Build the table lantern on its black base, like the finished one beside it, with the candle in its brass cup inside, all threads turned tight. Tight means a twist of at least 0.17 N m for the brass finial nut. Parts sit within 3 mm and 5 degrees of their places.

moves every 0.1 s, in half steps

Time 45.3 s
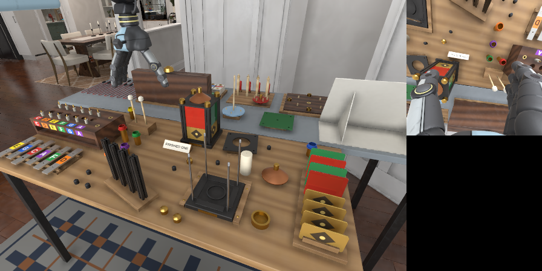C532 R441558442500600500404500526152t500408676i530590678m500590678r470590678e419381407

R500502500
B496500500
B484500500
B468500500
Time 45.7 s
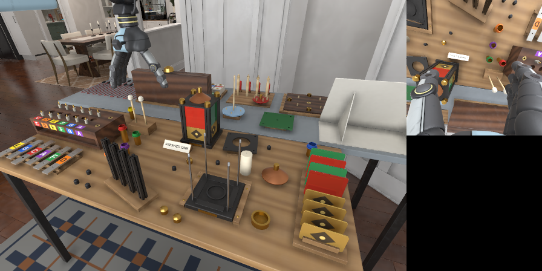C532 R441559439500600499404500526152t500408676i530590678m500590678r470590678e418381405

B454500500
B444500500
B438500500
B438500500
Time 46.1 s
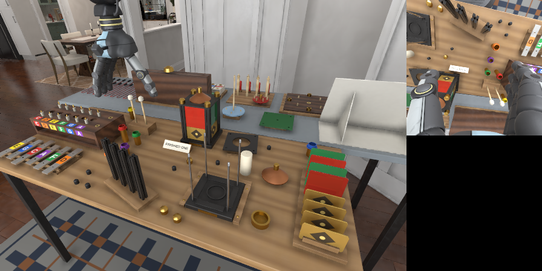C532 R435558420500600500404500526152t500408676i530590678m500590678r470590678e413381385

B443500500
B453500500
B467500500
B483500500
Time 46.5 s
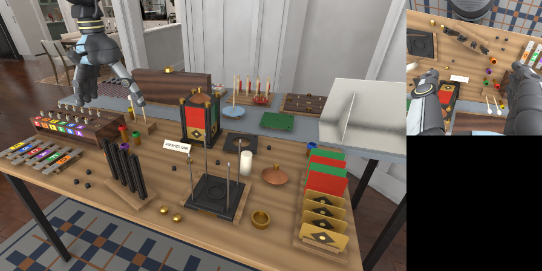C532 R430558400500600500404500526152t500408676i530590678m500590678r470590678e408381366

hold
hold
hold
hold
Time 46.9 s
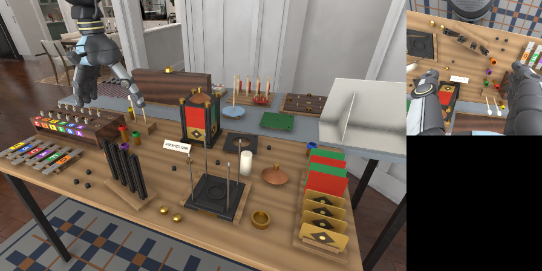C532 R430558400500600500404500526152t500408676i530590678m500590678r470590678e407381365

hold
Ri500504498r500504498
Ri500515493r500515493
Ri500524487r500524487
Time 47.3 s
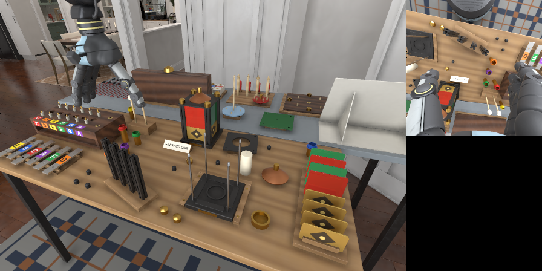C532 R430558400500600500404500526152t500408676i530600674m500590678r470600674e407381365

Ri500527483r500527483
Ri500520485r500520485
hold
hold
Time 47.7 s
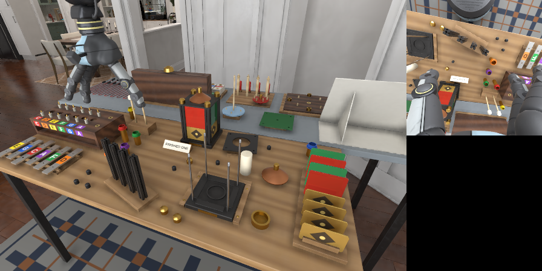C532 R430558400500600500404500526152t500407676i530623658m500590678r470623658e407381365

hold
R511480494500516500500t500501500m500499500
R525458488500536500500t500504500m500496500
R547440477500558500500t500508500m500493500
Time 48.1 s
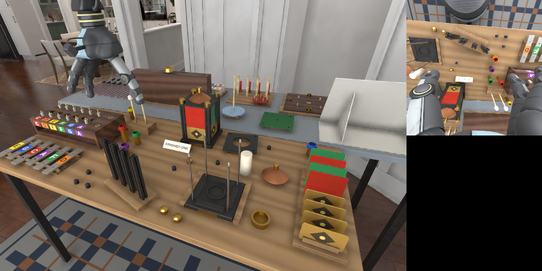C532 R433552398500600500409500541152t500410676i530624657m500587679r470624657e407378363

R564440467500572502500t500510500m500491500
R576446463500582502500t500510499m500490499e499460466
R578452463500588502500t500509499m500490499e492470473
R572458464500588500500t500507500m500490500
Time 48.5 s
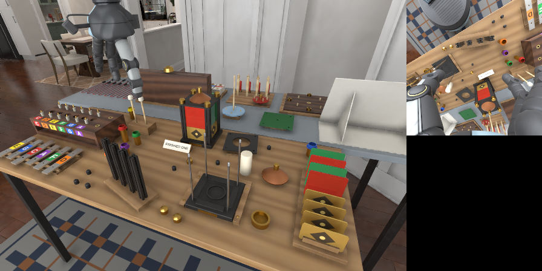C532 R448541391499600501446499584127t500423676i530624657m500574678r470624657e407371357

R568462466500588500500t500506500m500490500
R570466466500588500500t500506500m500489500
R570468468500588500500t500507500m500489500e485492494
R566470466500588500500t500508500m500489500e480498499
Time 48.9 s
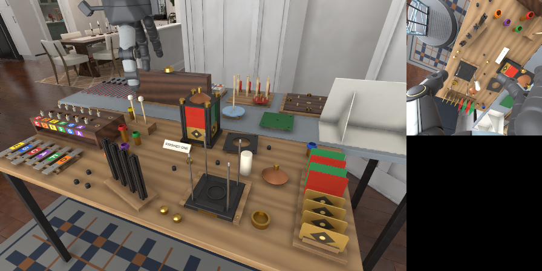C532 R461534385500600502505498600107t500430676i530624657m500560678r470624657e407368354

R562472469500588498500t500508499m500489500
R564474469500588498500t500509499m500489500
R566474468500588500500t500509500m500489500e487508506
R564476469500588500500t500509500m500495500e487514510
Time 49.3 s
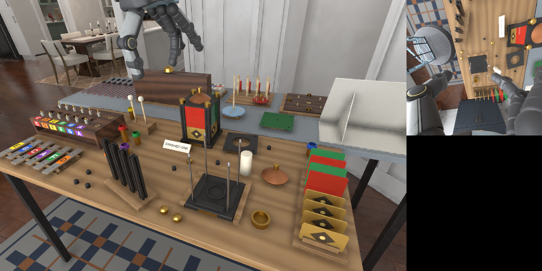C532 R474528378501600502562498578084t500439676i530624657m500547678r470624657e405369355

R562476469500588500500t500509500m500495500e486516514
R562478469500588498500t500509500
R564478469500588498500t500509500
R566478468498588498500t500501500e495526521
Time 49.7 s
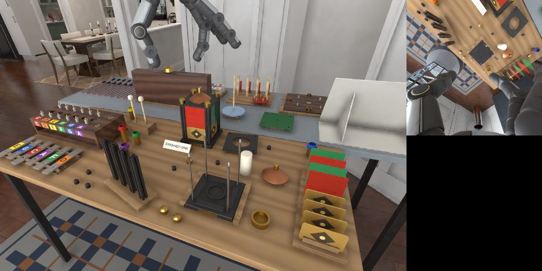C532 R487523372503600501596497527072t500449676i530624657m500544678r470624657e403372358

R566478468500588500500t500507499i500498502m500487498r500498502e497530525
R566478468500588498500t500501500i500501500m500499500r500501500
R568478468500588498500t500504500
R572478466498588498500t500503500e516538528
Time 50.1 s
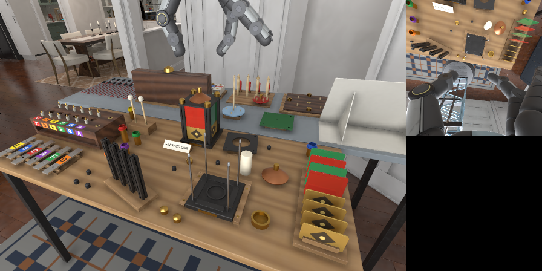C532 R500518366503600499594496467066t500452676i530625656m500542678r470625656e405379363

R574478465498588500500e525542531
R576480465500588500500t500502500e531544530
R578480463500588498500m500501500e542542526
R585480458498588498500e552544525
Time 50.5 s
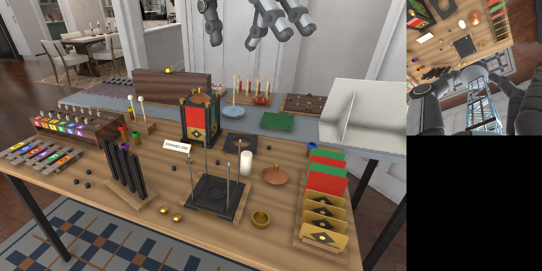C532 R515513358502600497557496418065t500454676i530625656m500543678r470625656e411388370

R589480457498588500500e564544523
R591488457500582500500e574546520
R587496459500572498500
R562514469500550498500
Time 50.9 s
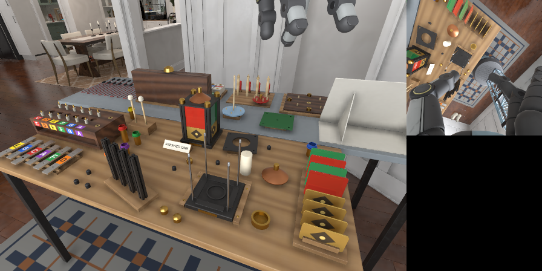C532 R531510351500600495512495401066t500454676i530625656m500543678r470625656e425397374

R532528483500528500500
R509526495
hold
hold
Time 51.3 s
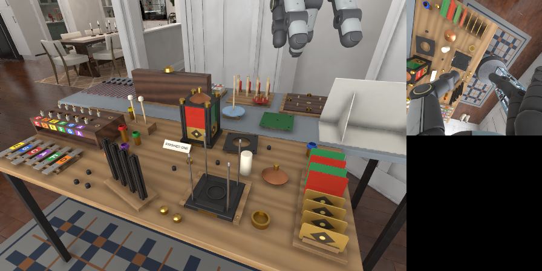C532 R535514349500600495499495400066t500454676i530625656m500543678r470625656e431401375

hold
R500504500
R500508500
R500514500e496514503
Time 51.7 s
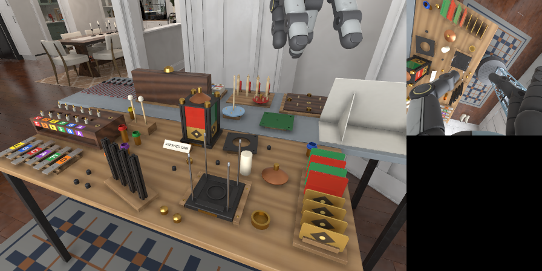C532 R535514349500600495499495400066t500454676i530625656m500543678r470625656e431401375

R500522500e494524501
R498530500e494530501
R500536500e496530499
R500542498e498536498
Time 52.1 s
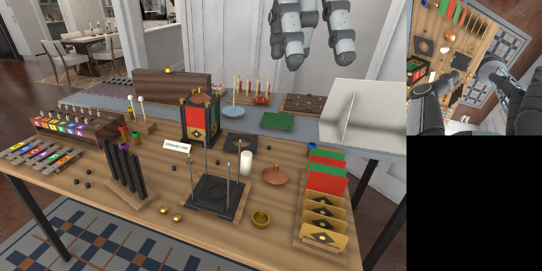C532 R535521349500600495500495400066t500454676i530625656m500543678r470625656e431407375

R500550500e498544498
R500554500e498546500
R500560500e500548502
R500554498e500544500
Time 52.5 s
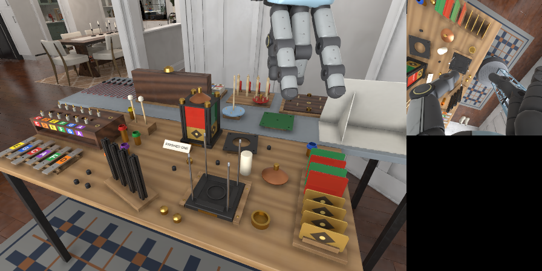C532 R535532349500600495500495400066t500454676i530625656m500543678r470625656e431417375

R500550500e498542498
R500548500e498542498
R500550500e498544500
R500546500e498542498
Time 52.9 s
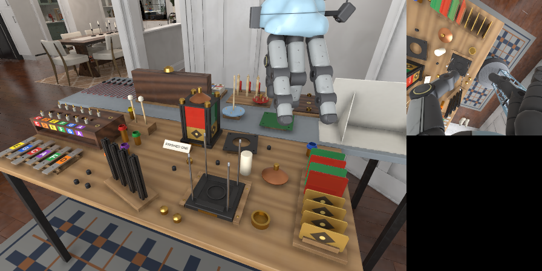C532 R535541349500600495500495400066t500454676i530625656m500543678r470625656e431426375

R500544500e496542499
R500546500e496542499
R500550500e498544500
R500548500e498542498
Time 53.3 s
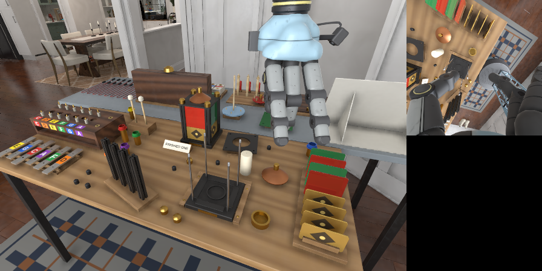C532 R535550349500600495500495400066t500454676i530625656m500543678r470625656e431435375

R500548500e498542498
R500546500e498542498
R500546500e498542498
R500550500e498544500
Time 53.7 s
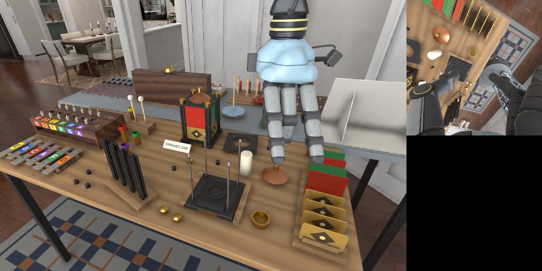C532 R535559349500600495500495400066t500454676i530625656m500543678r470625656e431444375

R500548498e498542500
R500544498e498538498
R500544500e498540498
R500546500e498542498
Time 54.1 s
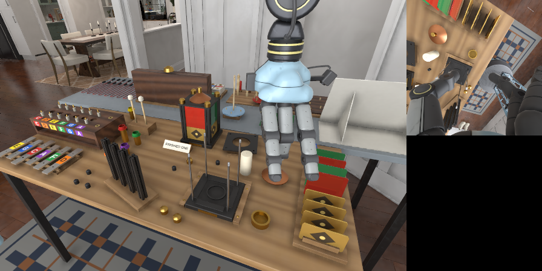C532 R535568348500600495500495400066t500454676i530625656m500543678r470625656e431453375

R500550500e498544500
R500548500e498542498
R500550500e498544500
R500548500e498542498
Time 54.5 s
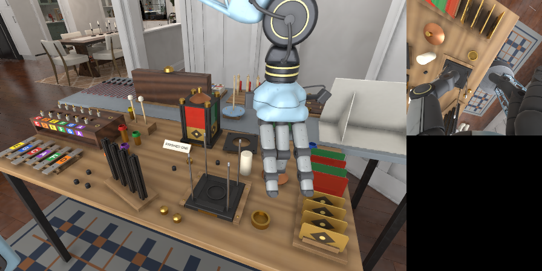C532 R535577349500600495500495400066t500454676i530625656m500543678r470625656e431463375

R500548500e498542498
R500548500e498544498
R500548500e498544500
R500546500e498540500
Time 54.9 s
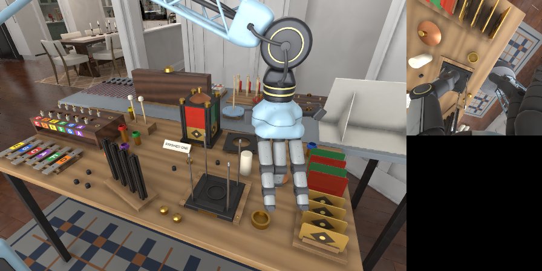C532 R535587349500600495500495400066t500454676i530625656m500543678r470625656e431472375

R500542500e498536498
R500542498e498538498
R500542500e496540499
R500546500e498542498
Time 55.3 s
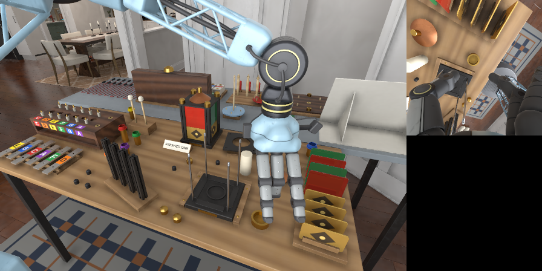C532 R535595349500600495500495400066t500454676i530625656m500543678r470625656e431480375

R500550500e498544498
R500552500e498546500
R500548500e498542500
R500542500e498538498
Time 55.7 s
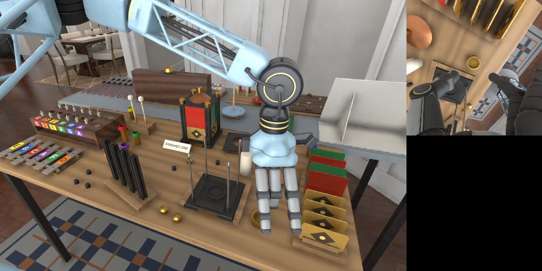C532 R535604349500600495500495400066t500454676i530625656m500543678r470625656e431490375

R500542500e498538498
R500542500e496540499
R500538500e496538499
R500530498e495532497
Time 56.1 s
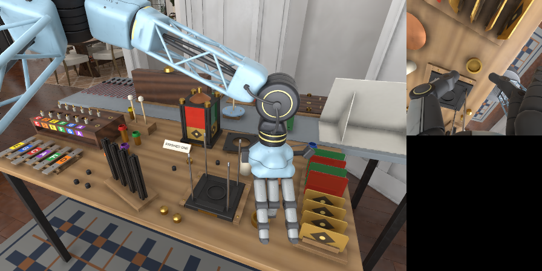C532 R535612349500600495500495400066t500454676i530625656m500543678r470625656e431498375

R500522500e496520499
R500516500e498512498
Re498502500
hold
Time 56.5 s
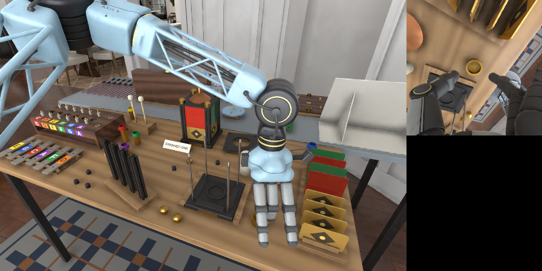C532 R535614349500600495500495400066t500454676i530625656m500543678r470625656e431502375

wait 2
R500504500
hold
R500512498
R497530496
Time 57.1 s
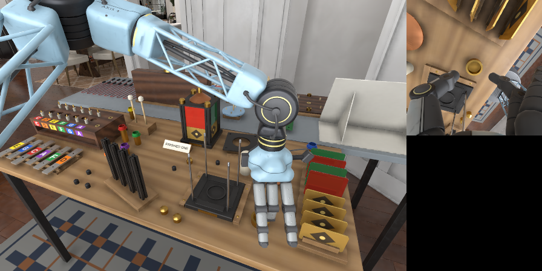C532 R535614349500600495500495400066t500454676i530625656m500543678r470625656e431502375

R495546495
R495554497
R498552498
R498548498e505526509
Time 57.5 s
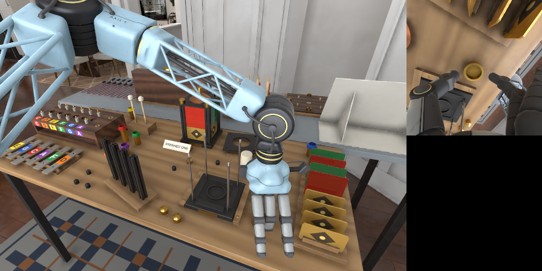C532 R535622348500600495500495400066t500454676i530625656m500543678r470625656e433505376

R498538500e503522508
hold
hold
hold
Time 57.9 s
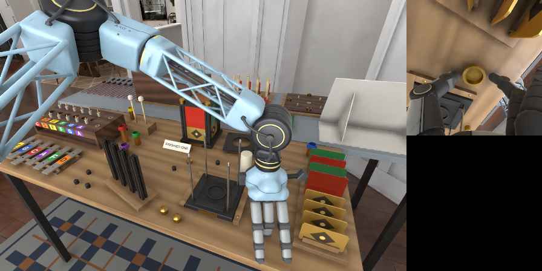C532 R534628348500600495500495400065t500455676i530625656m500543678r470625656e434508377

R500504500
Rt500501500m500499500
Rt500505500m500495500
Rt500508500m500492500
Rt500511500m500490500
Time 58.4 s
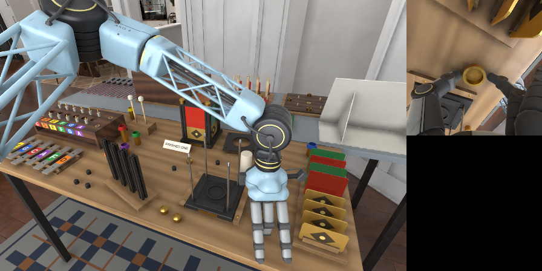C532 R534628348500600496500496400056t500459676i530625656m500538678r470625656e434508377

Rt500512500m500489500
Rt500512500m500488500
Rt500503500i500499501m500495499r500499501
Rt500513496i500496503m500478492r500496503
Rt500524491i500493506m500462484r500493506
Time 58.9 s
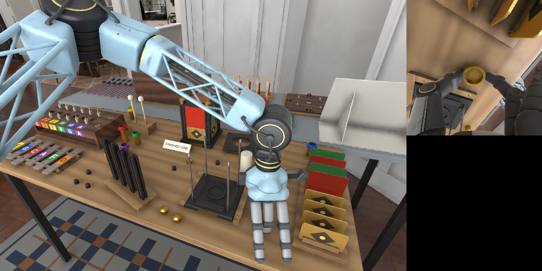C532 R534628348500600496500496400046t500464676i530625657m500533679r470625657e434508377

Rt500530489i500493506m500457480r500493506
Rt500531489i500492506m500457481r500492506
Ri500492506r500492506
Ri500492506r500492506
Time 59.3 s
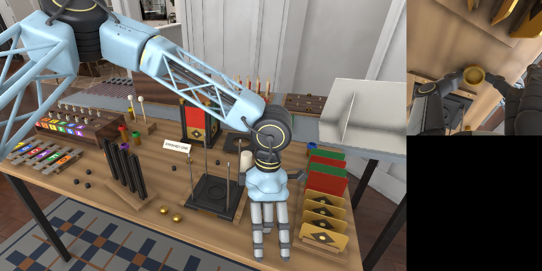C532 R534628348500600496500496400043t500465675i530614666m500532678r470614666e434508377

Ri500492505r500492505
Ri500492505r500492505
hold
R500490498i500493504r500493504
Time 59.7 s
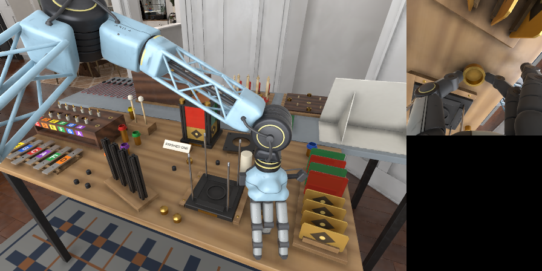C532 R534628348500600496500496400043t500465675i530605672m500532678r470605672e434508377

R500462498
R500426500e476458487
R500392500i500497501r500497501e467442480
R500372502e464436477
